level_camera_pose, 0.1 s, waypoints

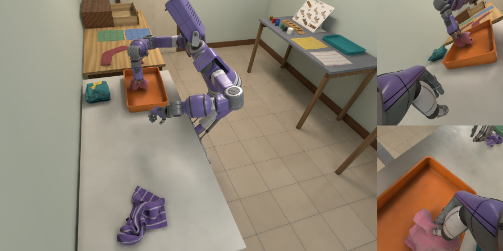R -294 919 1332, -13 88 45, 25 47 -85, 0, tips 15 33 125, 21 49 125, 3 49 126, -12 47 121. L -129 913 933, -15 98 10, 82 18 -54, 25, tips 14 -27 125, 21 -67 125, 4 -67 125, -13 -68 122. Base. Camera 1034, 4 71 70, 100 -5 0
R427730583487588545525547415000t500500500i500500500m500500500r500500500 L468728483485598510582518446025t500500500i500500500m500500500r500500500 B500500500

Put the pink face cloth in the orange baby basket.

R427730583487589544525545415001t504537483i497480490m502489493r500501500 L468728483486598510582518446026r500499500
